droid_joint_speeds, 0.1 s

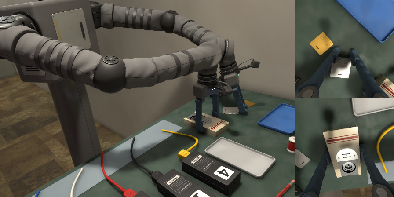R joints 71 5 -81 61 -142 105 51, 597 17 20, -2 0 -100, -48 -88 1, 79. L joints 78 22 -97 64 91 -75 74, 712 152 18, 30 2 -95, 6 -100 0, 30. Camera 731 -763 495, -38 83 -41, 92 37 -13

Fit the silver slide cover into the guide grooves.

[0.00, 0.00, 0.00, 0.01, 0.00, 0.00, 0.00, 0.52, -0.02, 0.29, -0.01, 0.62, -0.08, 0.00, -0.17, 0.76]
